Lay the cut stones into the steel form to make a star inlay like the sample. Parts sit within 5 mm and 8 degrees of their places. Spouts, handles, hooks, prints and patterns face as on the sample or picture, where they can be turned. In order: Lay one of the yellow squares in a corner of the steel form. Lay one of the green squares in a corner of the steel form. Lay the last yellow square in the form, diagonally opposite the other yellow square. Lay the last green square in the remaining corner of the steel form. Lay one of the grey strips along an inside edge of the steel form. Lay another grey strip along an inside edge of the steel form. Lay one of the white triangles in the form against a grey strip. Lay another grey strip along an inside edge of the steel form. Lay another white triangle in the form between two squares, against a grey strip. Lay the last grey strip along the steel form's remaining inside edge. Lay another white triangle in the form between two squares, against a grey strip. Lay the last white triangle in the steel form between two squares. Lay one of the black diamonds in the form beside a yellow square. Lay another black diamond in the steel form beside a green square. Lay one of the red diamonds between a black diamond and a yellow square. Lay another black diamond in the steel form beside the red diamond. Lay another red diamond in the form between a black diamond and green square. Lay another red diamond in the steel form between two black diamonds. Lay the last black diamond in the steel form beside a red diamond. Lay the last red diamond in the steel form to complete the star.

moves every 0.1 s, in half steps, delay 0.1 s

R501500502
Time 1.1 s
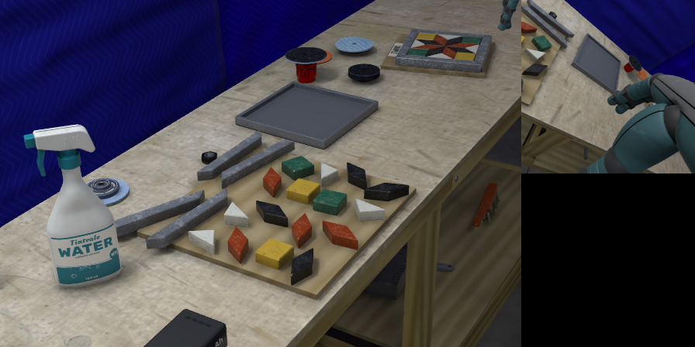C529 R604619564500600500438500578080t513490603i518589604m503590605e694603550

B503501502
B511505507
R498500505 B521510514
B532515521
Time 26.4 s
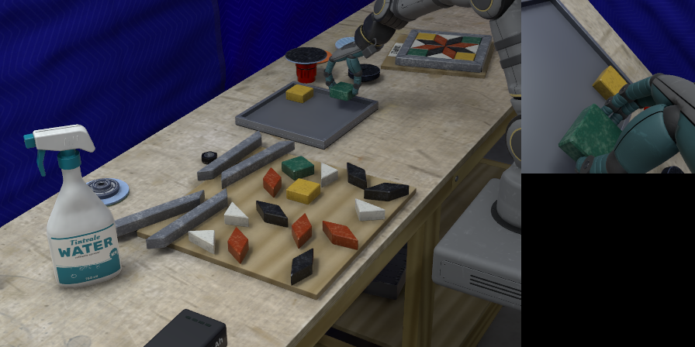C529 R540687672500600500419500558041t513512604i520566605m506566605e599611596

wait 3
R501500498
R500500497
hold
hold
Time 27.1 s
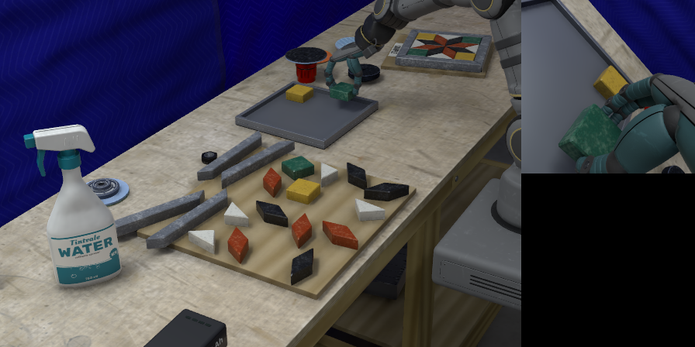C529 R540687672500600500419500559041t513512604i520566605m506566605e599611596

hold
R500506500
R501514498501498498500
R501522498
R501526498i500491499m499490497
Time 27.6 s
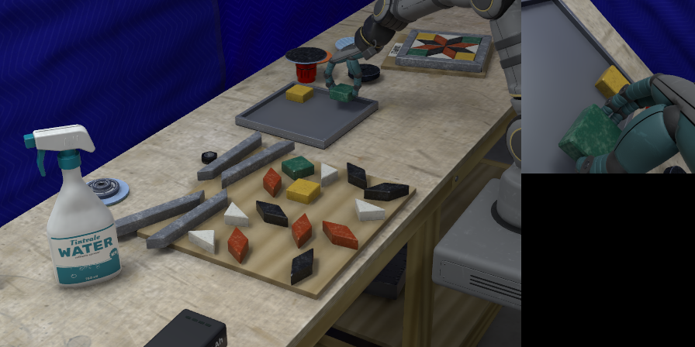C529 R540689672500600501419500558041t513512604i520566605m506566605e599611596

R500526500
R500522500
R499514502
R500510500
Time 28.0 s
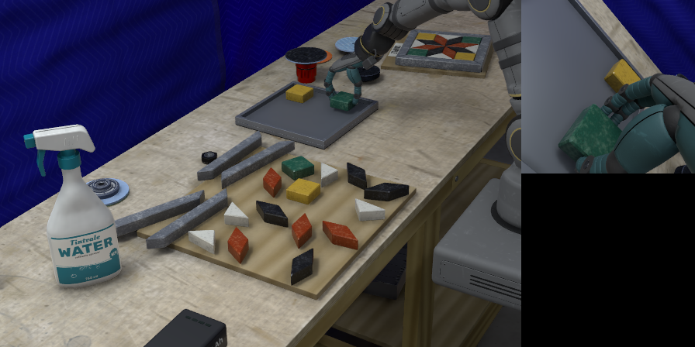C529 R540693671500600501418500558041t513511604i520565605m505565605e598612598

hold
hold
hold
R499500502t501514498i500494499m500492498
R499502502t500505500i500498500m500497500
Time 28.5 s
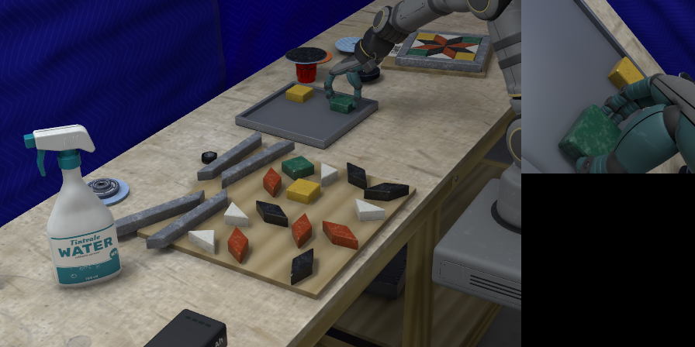C529 R540694671500600501418500558041t513511604i520566605m505565605e598612598

Rt500499500i500501500m500501500
Rt500499500i500501500m500501500
Rt500499500i500502500m500502500
R502494501t500498500i500503500m500502500
R502482501t500496500i500505500m500505500
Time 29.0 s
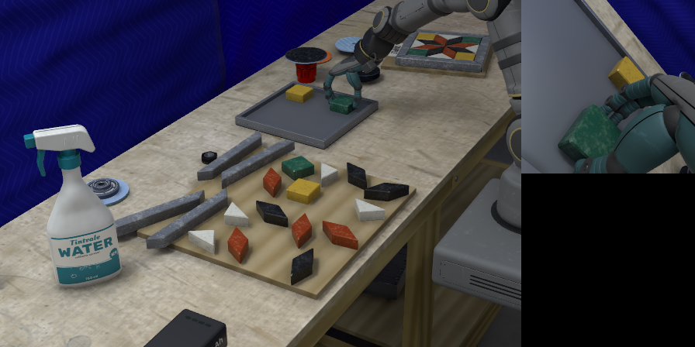C529 R540695671500600501418500558046t513509604i520568605m505567605e598612598

R497470500t500497500
R482460497
R464454491
R446458472
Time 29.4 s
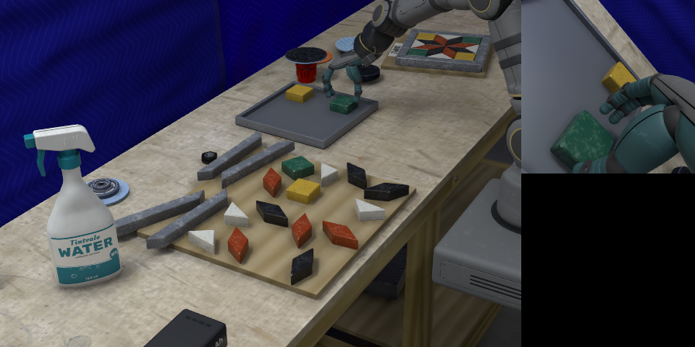C529 R537688671500600501418500558053t513506604i520572605m505572605e598611596

R431466451500498500500
R424480428
R425490414
R431496401499498502500
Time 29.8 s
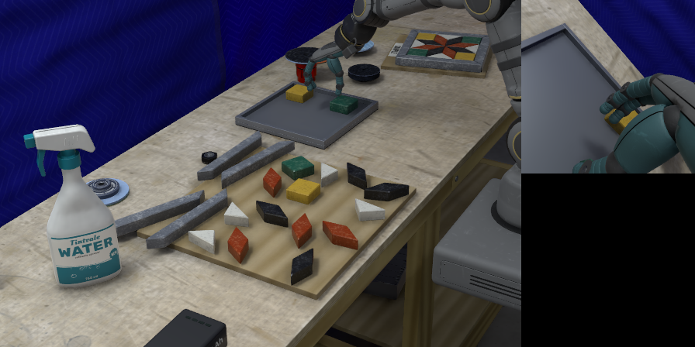C529 R526683661501600501418500557053t513506604i520572605m505572605e595610590

R436498395499496502500
R444500391
R449500387
R459500385498498499500
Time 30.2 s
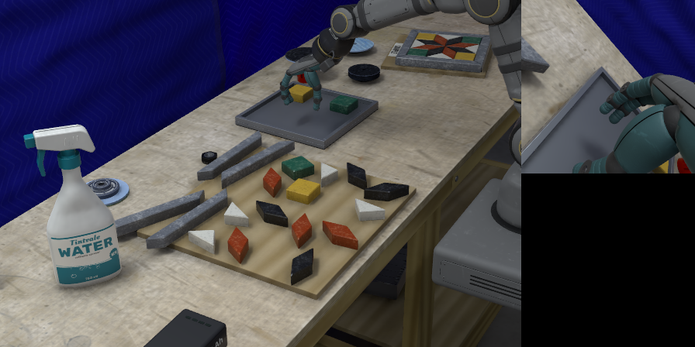C529 R514683641500600501417500556053t513506604i520572605m505572605e595608582

R464500384
R471500381
R480500380499498502500
R488498379
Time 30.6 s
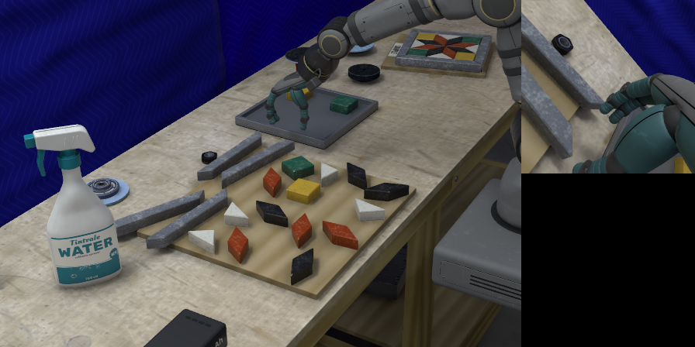C529 R507683619501600501416500555053t513506604i520572605m505572605e597607575

R495500379
R502504380498498499500
R513506382
R523510395
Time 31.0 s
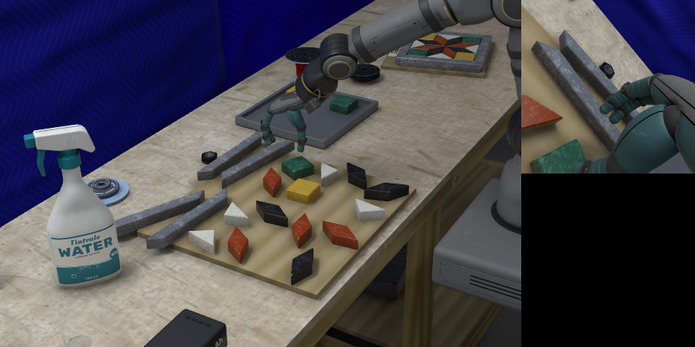C529 R507684596500600500415500553053t513506604i520572605m505572605e602605571

R529512412
R531510436
R528508456500498500500
R520504477
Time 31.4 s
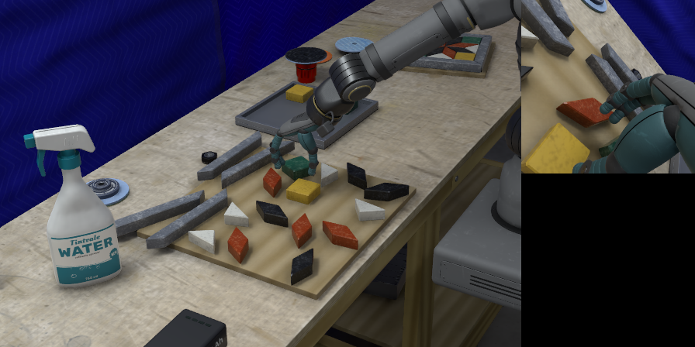C529 R512686580500600500415500553053t513506604i520572605m505572605e607604570

hold
hold
hold
hold
hold
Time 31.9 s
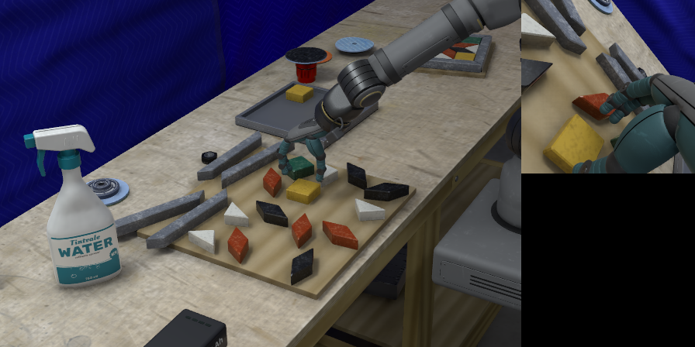C529 R514686578500600501415500553053t513506604i520572605m505572605e608604570

hold
R499498504
hold
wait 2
R500516500497502500500
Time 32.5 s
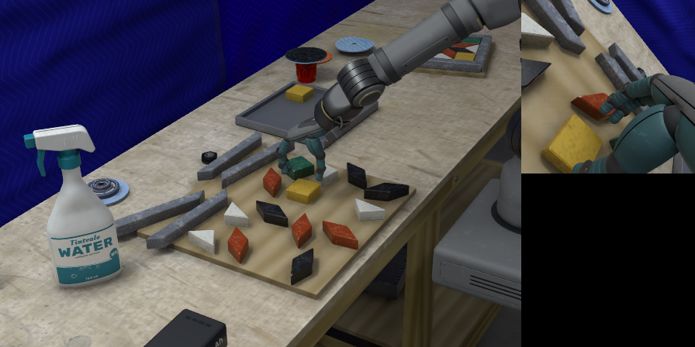C529 R514686578500600500415500553053t513506604i520572605m505572605e608604570

R501530498
R500536500
R502532501
R502524501
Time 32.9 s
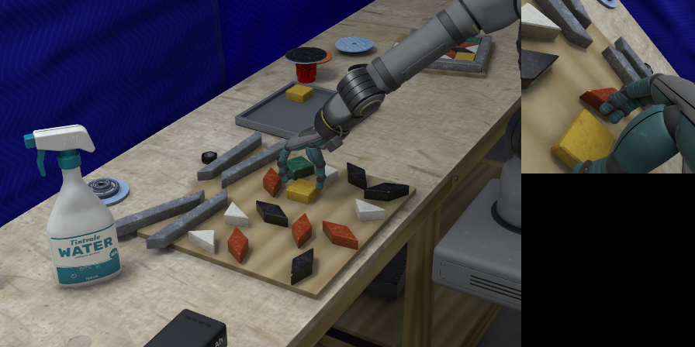C529 R514692578500600499415500553053t513506604i520572605m505572605e605605569

R500516503
R499508502
hold
hold
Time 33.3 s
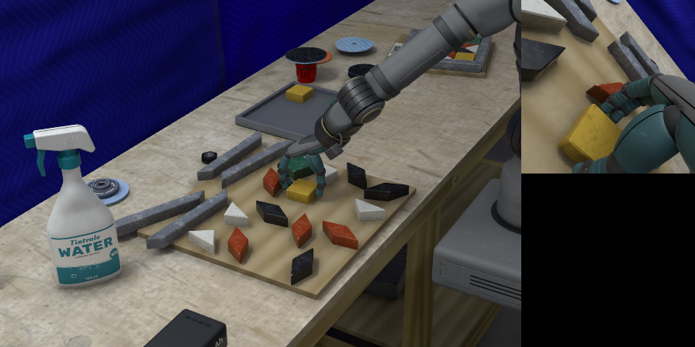C529 R514694578500600499415500553053t513506604i520572605m505572605e604605569

hold
Rt500506500i499495500m500495500
hold
Ri500495500m500495500
Rt500505500i500495500m500495500
Rt499500500i501500500m500499500
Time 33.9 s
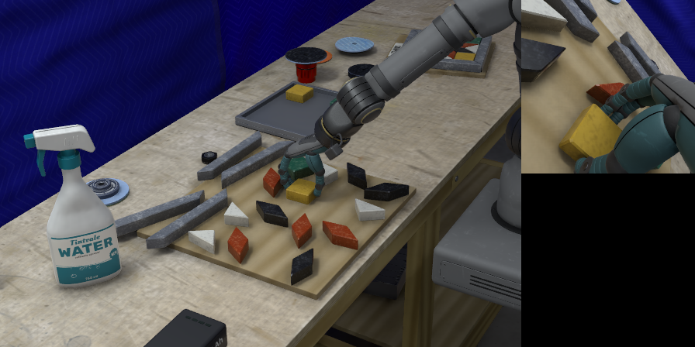C529 R514694578500600499415500553044t513510605i520567605m505567605e604605569

Rt500507499i500498499m500497499
Rt501514498i499495499m500495498
Rt501519497i499492499m500492498
Ri499492499
